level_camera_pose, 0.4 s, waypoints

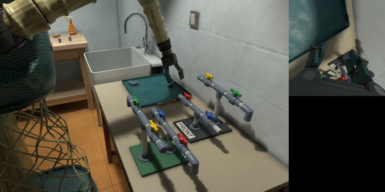R 178 507 1135, 31 86 -39, 84 -44 -31, 67. Base. Camera 653, -1 48 88, 100 2 0
R544627534531586461584456469067 B500500500

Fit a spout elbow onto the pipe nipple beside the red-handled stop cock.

R544630551531592477563461432067
